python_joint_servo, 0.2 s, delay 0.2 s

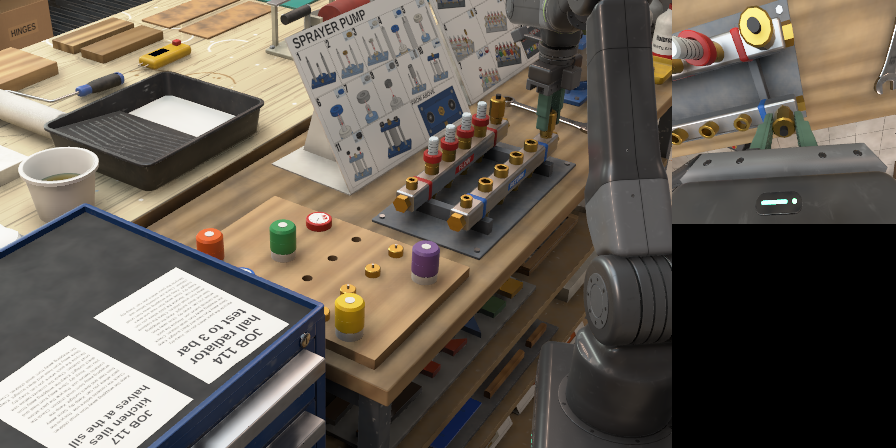R joints 71 44 62 0 73 140, 195 -585 99, 0 0 -100, -50 -86 0, 29. Torso joints 408. Base. Camera 230 1045 846, 19 -83 -53, -97 -22 0
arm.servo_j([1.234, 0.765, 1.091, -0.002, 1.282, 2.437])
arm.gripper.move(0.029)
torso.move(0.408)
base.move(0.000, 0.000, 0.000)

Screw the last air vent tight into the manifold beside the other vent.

arm.servo_j([1.233, 0.764, 1.091, -0.002, 1.283, 2.928])
arm.gripper.move(0.021)
